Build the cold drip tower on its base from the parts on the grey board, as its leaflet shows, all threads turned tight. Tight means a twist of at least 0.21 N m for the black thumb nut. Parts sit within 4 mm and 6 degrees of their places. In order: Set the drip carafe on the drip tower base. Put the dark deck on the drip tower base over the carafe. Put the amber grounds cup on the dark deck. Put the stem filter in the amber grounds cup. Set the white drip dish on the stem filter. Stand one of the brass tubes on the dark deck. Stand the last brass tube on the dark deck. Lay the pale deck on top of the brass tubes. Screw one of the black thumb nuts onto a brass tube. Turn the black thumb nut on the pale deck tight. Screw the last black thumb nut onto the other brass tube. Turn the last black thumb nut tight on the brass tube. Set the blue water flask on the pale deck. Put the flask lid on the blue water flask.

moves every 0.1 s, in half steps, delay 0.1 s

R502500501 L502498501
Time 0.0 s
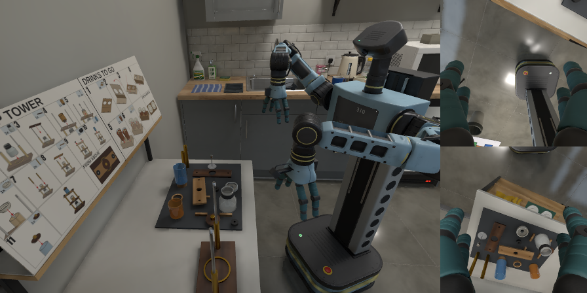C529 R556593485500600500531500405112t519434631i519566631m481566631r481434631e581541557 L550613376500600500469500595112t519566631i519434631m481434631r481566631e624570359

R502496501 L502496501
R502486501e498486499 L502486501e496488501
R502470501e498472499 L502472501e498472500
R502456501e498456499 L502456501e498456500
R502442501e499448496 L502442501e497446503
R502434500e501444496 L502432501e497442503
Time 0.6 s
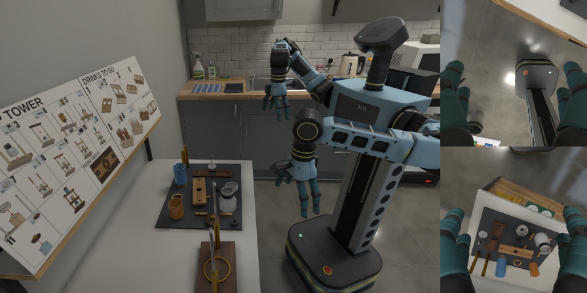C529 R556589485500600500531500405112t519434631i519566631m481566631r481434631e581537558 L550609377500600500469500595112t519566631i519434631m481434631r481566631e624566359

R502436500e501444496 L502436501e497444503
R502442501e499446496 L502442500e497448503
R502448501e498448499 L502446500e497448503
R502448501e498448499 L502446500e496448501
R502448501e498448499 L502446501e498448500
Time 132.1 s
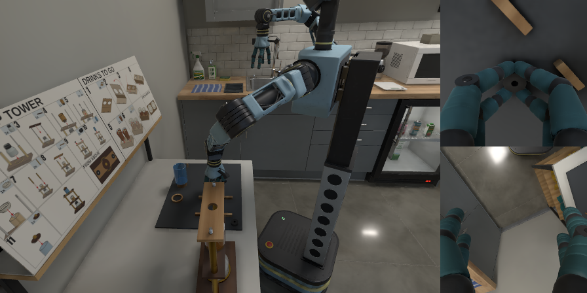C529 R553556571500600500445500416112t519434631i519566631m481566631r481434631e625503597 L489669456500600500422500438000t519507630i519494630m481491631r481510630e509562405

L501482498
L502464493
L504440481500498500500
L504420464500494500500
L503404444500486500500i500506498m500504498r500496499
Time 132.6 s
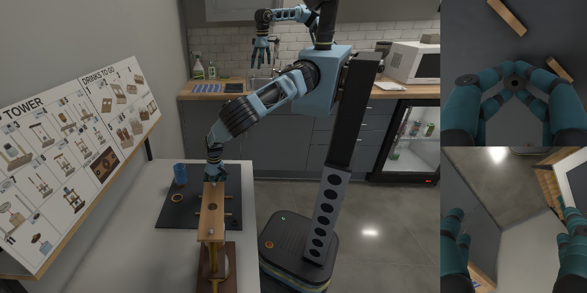C529 R553556571500600500445500416112t519434631i519566631m481566631r481434631e625503597 L489662454500600500422500437000t519507630i519494631m481493630r481510630e511559401

L501396428500480500500t500496499i500506497r500495498
L503394419500476500500i500507497m500505498
L504396415500472500500m500505498r500495498
L503396413500470498500e597464443
L503396413500466498500e600472453
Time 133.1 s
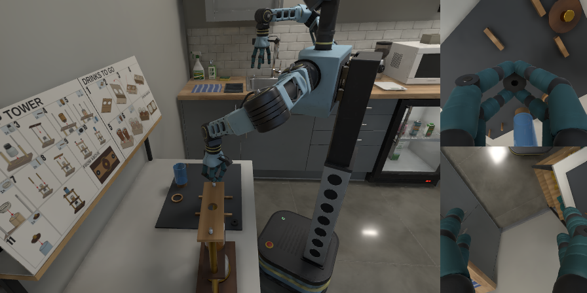C529 R553556571500600500445500416112t519434631i519566631m481566631r481434631e625503597 L489641439499600500433499426000t519507631i519494631m481494630r481509630e527548387

L503396413500464498500
L503396413500462498500t499495498i500508497m500505498r500495498
L503396411500462498500
L503394411500462500500
L503394411500460500500e570494491
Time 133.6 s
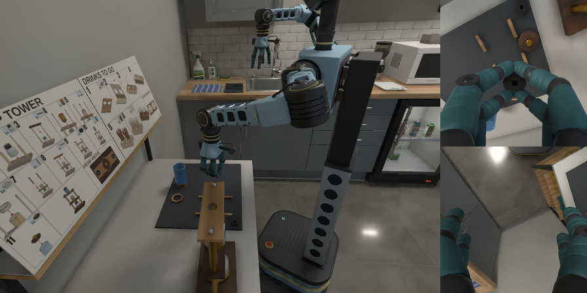C529 R553556571500600500445500416112t519434631i519566631m481566631r481434631e625503597 L489619420500600500455500411000t519507631i519494631m481494630r481508630e548543378

L503394411498458500500e562500493
L502398409498458499500i500508496
L503404404500458498500
L504414396500460498500
L504426388500460500500
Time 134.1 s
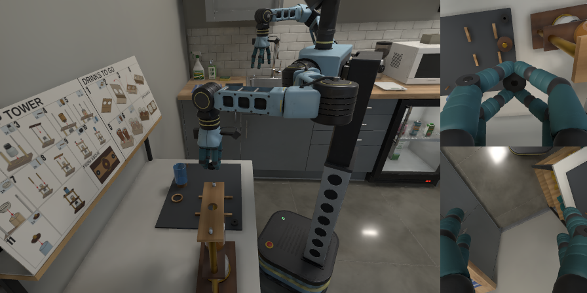C529 R553556571500600500445500416112t519434631i519566631m481566631r481434631e625503597 L490597400500600500483500401000t519507631i519494631m481494630r481508630e562541377

L505444377500462500500e519496502
L506462371498462500500
L505480367498464500500
L504490363498466499500
L504496363498468499500e484498500
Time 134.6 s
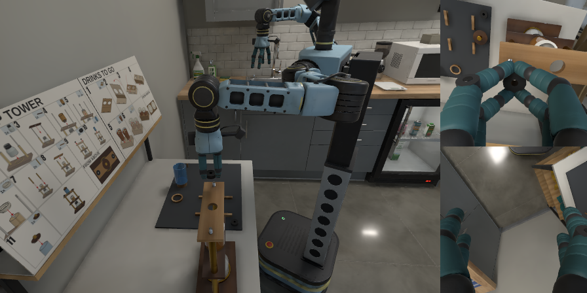C529 R553556571500600500445500416112t519434631i519566631m481566631r481434631e625503597 L490588374500600501511501401000t519507631i519494631m481494630r481508630e566540377

L504498363498472500500e475500500
L505502367498474500500e467504500
L506508373496478501500e459504500
L506516398
L505522429
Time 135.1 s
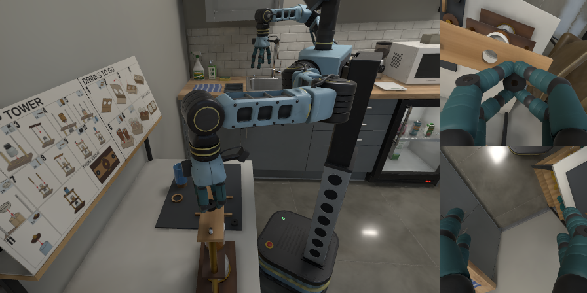C529 R553556570500600500445500416112t519434631i519566631m481566631r481434631e625503597 L490588346500600501530501404000t519507631i519494631m481494630r481508630e560540377

L505516460
hold
L503502495
Lt500497499i500505498m500503499r500497499
hold
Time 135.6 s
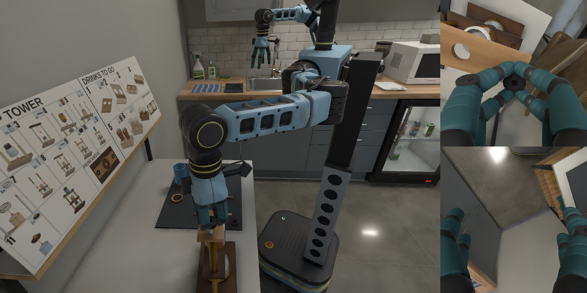C529 R553556571500600500445500416112t519434631i519566631m481566631r481434631e625504597 L491591339500600500531500405000t519507631i519494631m481494630r481508630e557541377

L502498500
L502500500
L502502501
L503504503
L503506503
L502508501
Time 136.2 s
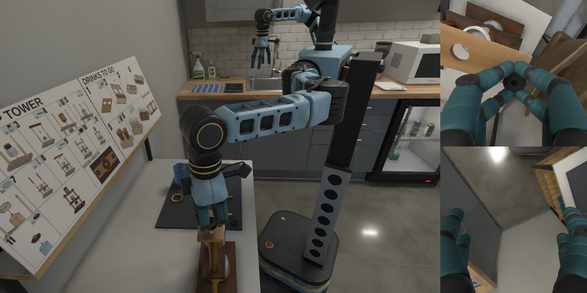C529 R553556571500600500445500416112t519434631i519566631m481566631r481434631e625504597 L491592339500600499531499405000t519507631i519494631m481494630r481509630e557541377

L502508501
L502508501
L502508501
L502510501
L502510501
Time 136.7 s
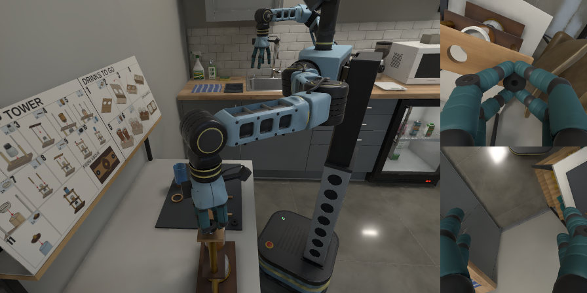C529 R553556571500600500445500416112t519434631i519566631m481566631r481434631e625504597 L491594339500600499531500405000t519507631i519494631m481494630r481509630e557541377

L502510501
L502510501
L502508501
hold
L504498501t500496498i500507497
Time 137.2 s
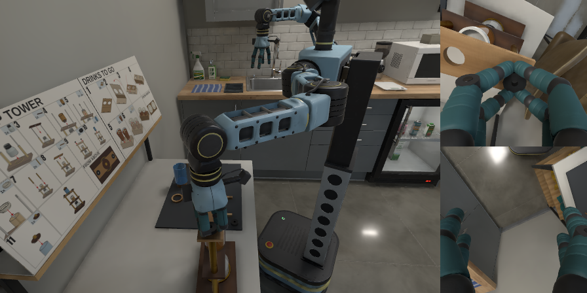C529 R553556571500600500445500416112t519434631i519566631m481566631r481434631e625503597 L490596339500600499531499405000t519507631i519494631m481494630r481509630e557542377

hold
Lr500496499
hold
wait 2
L504498499500504500500i500506498
L504498499500518500500t499499499i500503498m500501499r500498499
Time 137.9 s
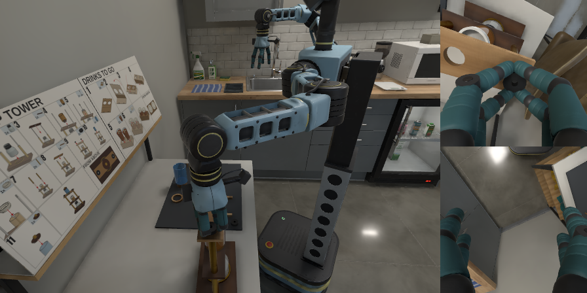C529 R553556571500600500445500416112t519434631i519566631m481566631r481434631e625504597 L490596339500600499531499405000t519507630i519494631m481494630r481508630e557542377

L504498499500558500500t499502500i500499499m500498500r500500501
L502498500500602500500t499503501i500497500m500497501r500501501
L502498500500632500500t500503501i500497500e500508500
L502498500500644500500i500497500m500497501
L502498500500648500500m500497501r500501500
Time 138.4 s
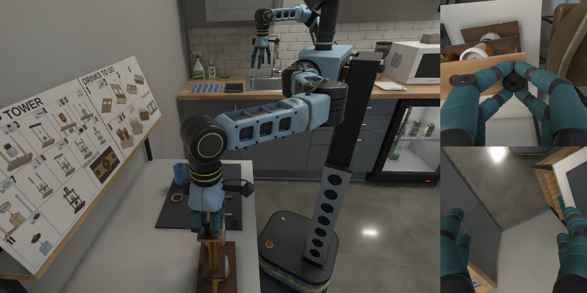C529 R553556571500600500445500416112t519434631i519566631m481566631r481434631e625503597 L490596339500600500472500404001t519509631i519491631m481492630r481509631e557542377

L502498500500648500500t500502500
L502498501500648500500e500508500
L504498501500648500500m500498501
L504498501500648500500
L504498499500648500500i500501499m500500501r500498499
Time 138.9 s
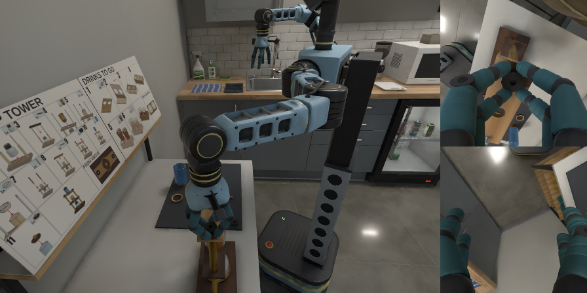C529 R553556571500600500445500416112t519434631i519566631m481566631r481434631e625503597 L490596339500600500402500481005t519511631i519489631m481491631r481510631e557543377

L504498499500648500500t500495498i500508497m500507497r500492497e496504499
L502498500500650500500t500491496i500514494m500513494r500486494
L502498500502650500500t500489495i500516492m500516492r500484492
L502498500502648500500t500492496i500513493m500513493r500486493e500504502
L502496501502648501500t500495498i500510495m500510495r500489495
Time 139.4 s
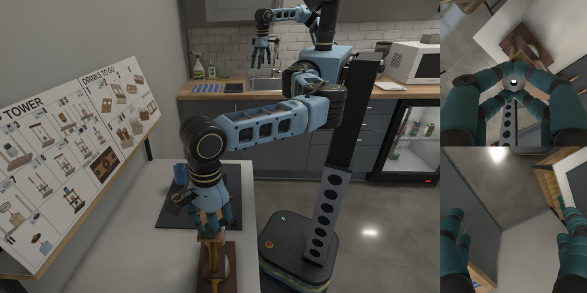C529 R553556571500600500445500416112t519434631i519566631m481566631r481434631e625504597 L491596339501600500438500579000t519506629i519494629m481494630r481507630e556543377

L502496501500648502500t499496499i500508497m500508496r500490496
L502496501500650502500t499497499r500491496e502506500
L502496501500650500500i500507497m500507497r500492496
L502496501500648500500t500499500i500505498m500505498r500494497
L502496501500640500500t499500500i500503499m500503499r500496498
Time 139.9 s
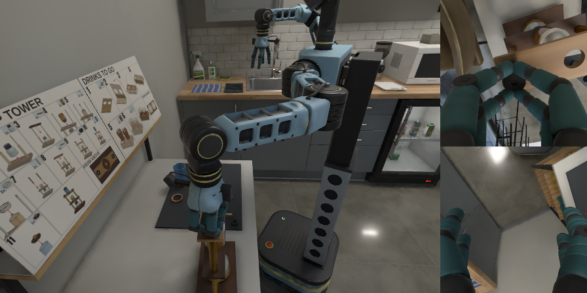C529 R553556570500600500445500416112t519434631i519566631m481566631r481434631e625503597 L490596339500600500542500591000t519506629i519493630m481494630r481507630e557544377

L502496501500600500500t500501500i500502499m500501499r500497499e498504500
Lt500501500i500501499m500500499r500498499
Lt500501501i500500499m500499500r500499500
L502496501500504500500i500501499m500501499r500498499
Lt499500500i500503499m500503499r500496498
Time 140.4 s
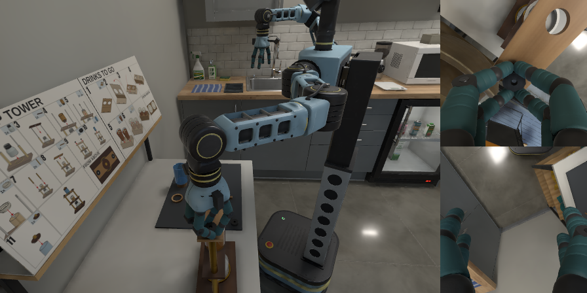C529 R553556571500600500445500416112t519434631i519566631m481566631r481434631e625504597 L490596339500600500583500556000t519507630i519492630m481493630r481508631e557544377

Li500503499m500502499
L502498501500496500500i500502500m500501500r500497499
L502496501500492500500t500503501i500498501m500498501r500501500
L504496501500464500500t500506501i500495501m500494501r500505500
L504498501500418500500t500506501i500494501m500493501r500506501
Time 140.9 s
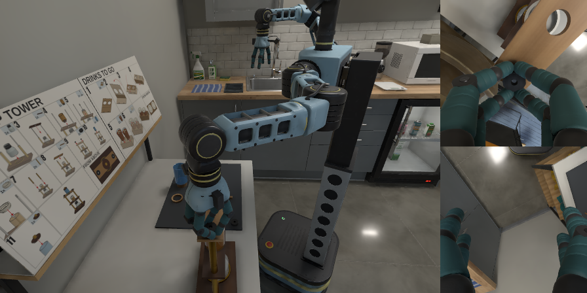C529 R553556571500600500445500416112t519434631i519566631m481566631r481434631e625504597 L490596339501600500581500558000t519508630i519492630m481493630r481508631e556544377

L502498501500378500500t500506501i500494501m500493501r500506501
L502498501500358500500t500503500e502502501
L502498501498352500500t500501500i500498500m500498500r500502500
L502498501498350500500
L504498499498348500500e498500499
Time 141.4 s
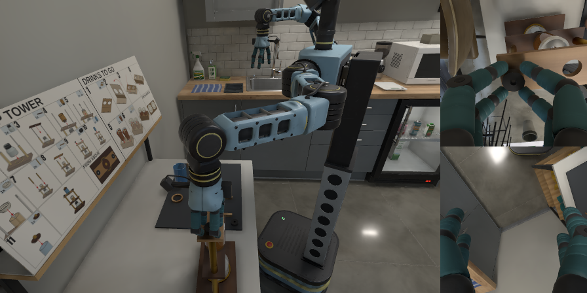C529 R553556571500600500445500416112t519434631i519566631m481566631r481434631e625503597 L490596339500600500504500600013t519515631i519486631m481485631r481514631e556544377

L504498501500348500500m500501500
L504498501500348500500r500499500
L502498501500348500500e502500501
L502498501498348500500
L502498501498348500500
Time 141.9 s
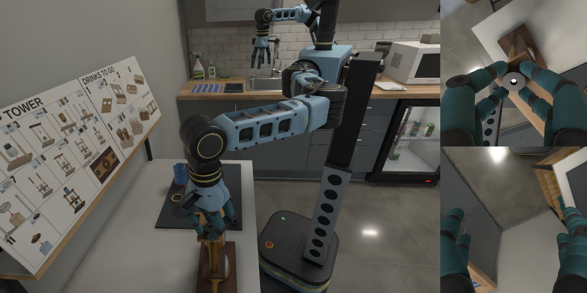C529 R553556571500600500445500416112t519434631i519566631m481566631r481434631e625503597 L490596339500600501412500547013t519515631i519486631m481486631r481514631e556543377

L502498501498348500500e498498499
L502498501500348500500
L502498500500350500500
L502498500500350500500e500500502
L502498500500350500500
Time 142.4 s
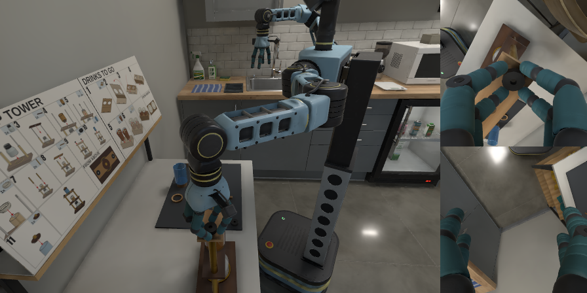C529 R553556571500600500445500416112t519434631i519566631m481566631r481434631e625504597 L490596339500600500419500441013t519515631i519486631m481486631r481514631e557542377

L502498501500348500500
L504498501500348500500e500498500
L502498501500348500500
L502498501500348500500
L502498501500348500500e498496500
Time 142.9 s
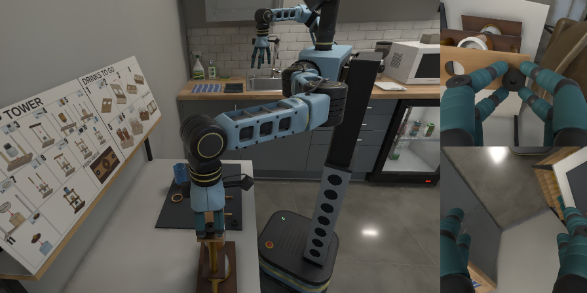C529 R553556571500600500445500416112t519434631i519566631m481566631r481434631e625504597 L490596339500600500518500402013t519515631i519486631m481486631r481514631e557542377

L504498501500348500500
L504498501500350500500e500500500
L504498499500350500500
L502498501500348500500
L502498501500374500500e498498500
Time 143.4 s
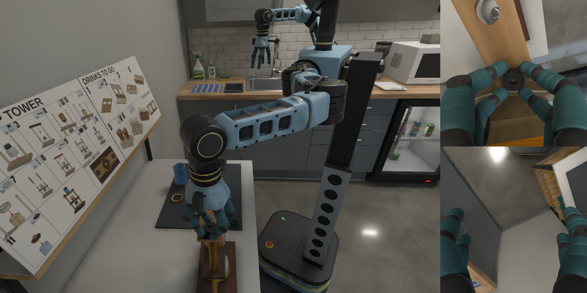C529 R553556571500600500445500416112t519434631i519566631m481566631r481434631e625504597 L491596339500600500596500473013t519515631i519486631m481486631r481514631e557541377

L502498501500422500500
hold
hold
hold
hold
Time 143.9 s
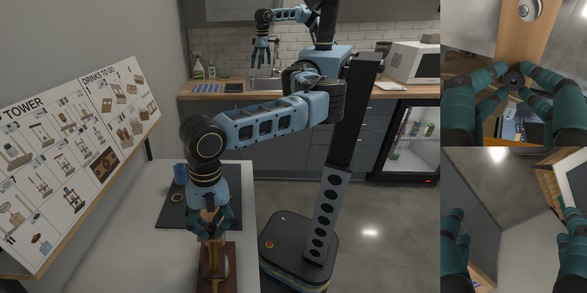C529 R553556571500600500445500416112t519434631i519566631m481566631r481434631e625504597 L490596339500600500598499519013t519515631i519486631m481486631r481514631e556540377

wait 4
L504498501
hold
hold
L502498501
hold
Lt500495500i500505500m500504500r500496500
L502498501500506500500
L502498501500520500500t500499500i500501500m500501500r500499500
L504498501500560500500t500494497i500511495m500512495r500488495
L504498501500602500500t500488494i500521489m500521489r500478489
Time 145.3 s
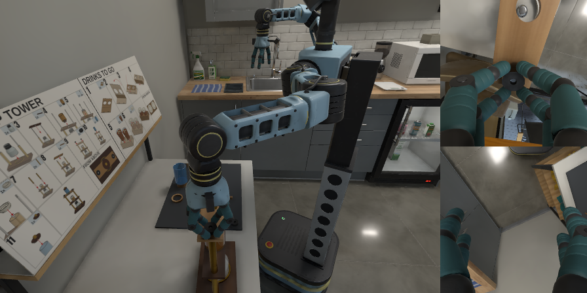C529 R553556571500600500445500416112t519434631i519566631m481566631r481434631e625504597 L491596339501600500599499515006t519511631i519489631m481489631r481511631e556540377

L504498501500634500500t500483491i500527485m500526485r500473485e506508501
L504498501500646500500t500487494i500521488m500521488r500480488
L505496503500650502500t499491496i500517491m500517491r500483491
L506496501500652500500t499494497i500514492m500514492r500486492e500504500
L506496501500652500500t499495498i500512494m500511494r500488494
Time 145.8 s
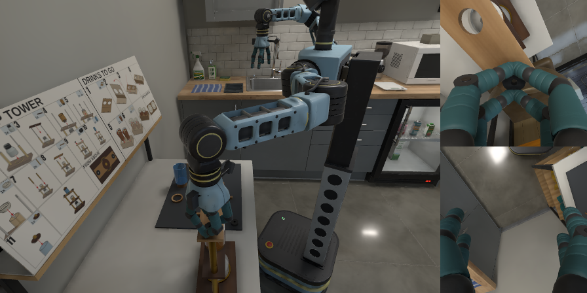C529 R553556571500600500445500416112t519434631i519566631m481566631r481434631e625503597 L490596339500600500573500431000t519503627i519496628m481497628r481503628e557541377

L504498501500652500500t499497499i500509496m500508496r500491496
L504498501500650500500t499499500i500506497m500505497r500494497e500508500
L504498501500650500500t499500500i500505498m500503498r500496498
L504498501500652500500t499501501i500503499m500501500r500498499
L504498501500652500500t499501501i500501500m500500501r500499500e498506499
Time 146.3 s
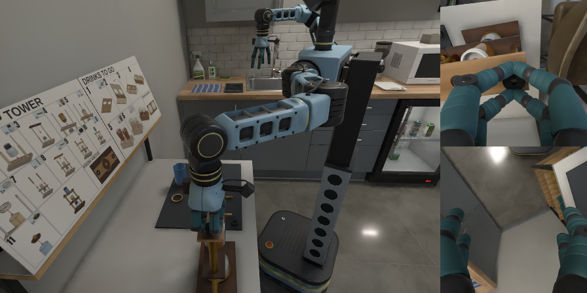C529 R553556571500600500445500416112t519434631i519566631m481566631r481434631e625504597 L491596339500600500470500405000t519505629i519495629m481496629r481505629e557542377

L504498499500652500500t499501501m500499501r500499500
L504500499500652500500t500501501i500500501r500499500
L504500499500652500500t500502501i500499500m500498500r500501500e500506500
L504500501500650502500i500499500
L502500501500650502500m500497501
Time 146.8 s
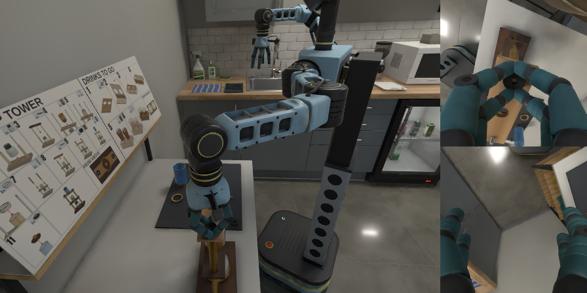C529 R553556571500600500445500416112t519434631i519566631m481566631r481434631e625503597 L491596339500600500401500486000t519506630i519494630m481495629r481506630e557543377

L502500501500652500500t499502501i500499501e500502500
L502500501500652500500r500500501
L502500501500652500500i500499501m500498501e500510500
L502500501502652500500
L502500501502652500500
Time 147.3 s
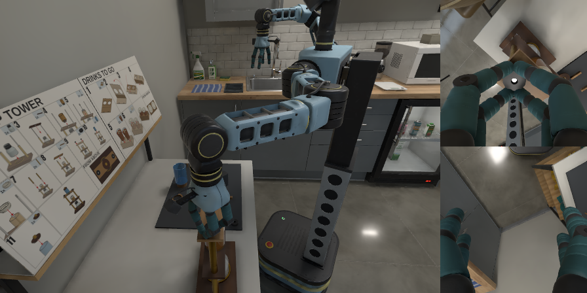C529 R553556571500600500445500416112t519434631i519566631m481566631r481434631e625504597 L491596339500600500444500583000t519507630i519492631m481493630r481508631e557543377

L504500501500652500500
L504500501500652500500e500502500
L504500501500650500500
L504500501500642500500
L504500501500602500500m500501500
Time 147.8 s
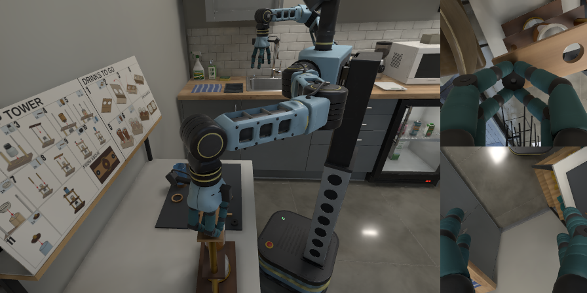C529 R553556571500600500445500416112t519434631i519566631m481566631r481434631e625504597 L491596339500600500550500586000t519507630i519491631m481492631r481508631e557544377

hold
hold
hold
hold
hold
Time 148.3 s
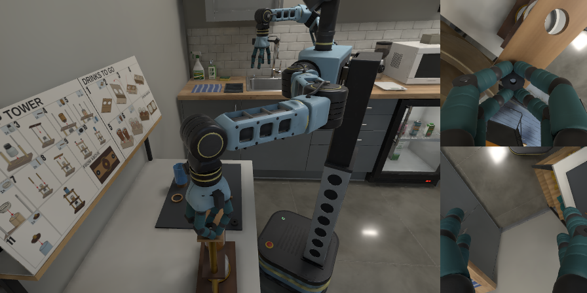C529 R553556571500600500445500416112t519434631i519566631m481566631r481434631e625504597 L491596339500600500583500556000t519507630i519491631m481492631r481508631e557543377

L504500501500494500500m500500501
L504500501500482500500t500504501i500498500m500497501r500502500e498508499
L504500501500440500500t500506501i500496500m500495500r500505500
L502500501500396500500i500495500m500494500r500506500
L502500500500364500500t500504500i500495500m500495500e500502502
L502498500500352500500i500495500m500497500
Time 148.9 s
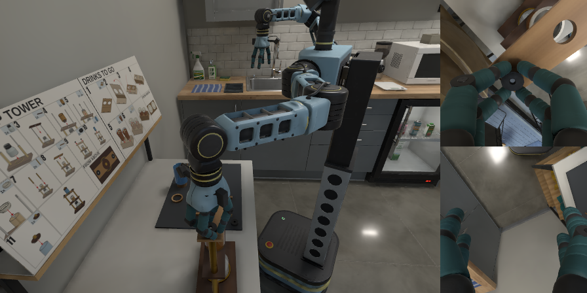C529 R553556571500600500445500416112t519434631i519566631m481566631r481434631e625503597 L491596339500600500563500577007t519512631i519489631m481488631r481511631e557544377

L504498499500350500500i500497500m500499500
L502498501500348500500i500499500e502502501
L502498501498348500500i500501500
L502498501498348500500
L502498501498350500500
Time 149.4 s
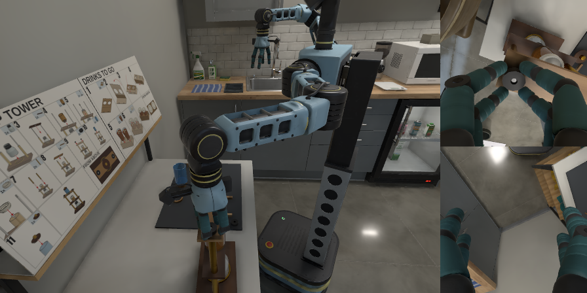C529 R553556571500600500445500416112t519434631i519566631m481566631r481434631e625503597 L491596339501600501459500591013t519514631i519485631m481486631r481514631e557544377

L502498501498350500500e500500500
L502498501500348500500
L504498501500348500500
L504498501500348500500e500498500
L502498501498348500500
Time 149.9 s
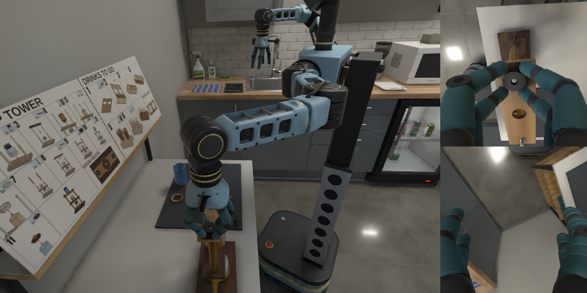C529 R553556571500600500445500416112t519434631i519566631m481566631r481434631e625504597 L491596339500600501400500503012t519514631i519486631m481486631r481514631e557543377

L502498501498348500500
L502498501498350500500e498500499
L502498501500350500500
L502498501500350500500
L502498500500348500500e496498501
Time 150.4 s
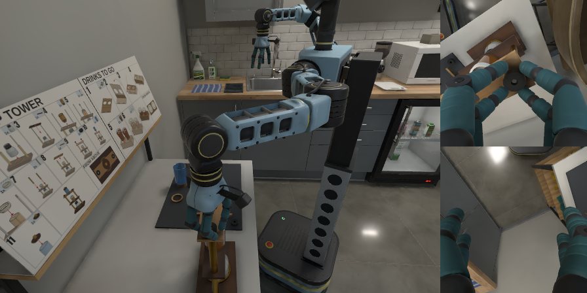C529 R553556571500600500445500416112t519434631i519566631m481566631r481434631e625503597 L491596339500600500454500411012t519514631i519486631m481486631r481514631e557542377

L504498499500348500500
L502498501500348500500
L502498501500348500500e500498502
L502498501500348500500
L504498501500348500500
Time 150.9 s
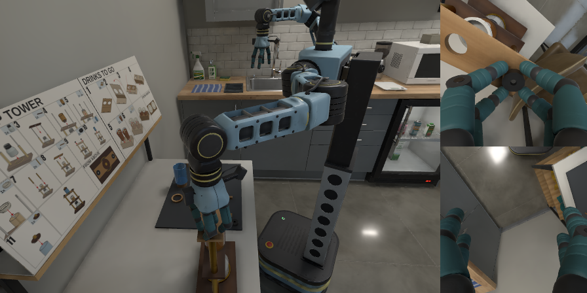C529 R553556571500600500445500416112t519434631i519566631m481566631r481434631e625504597 L491596339500600500560500420012t519514631i519486631m481486631r481514631e557541377

L504498501500350500500e498496500
L504498501498358500500
L502498501499398502500
hold
hold
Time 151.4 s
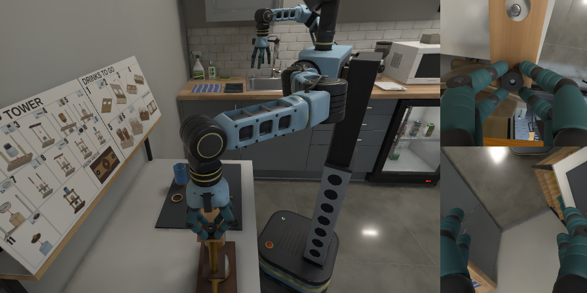C529 R553556571500600500445500416112t519434631i519566631m481566631r481434631e625504597 L491596339501600500599499511012t519514631i519486631m481486631r481514631e557540377

L502498500500496500500
hold
hold
hold
L504498501500506500500t500497499i500505498m500505498r500495498
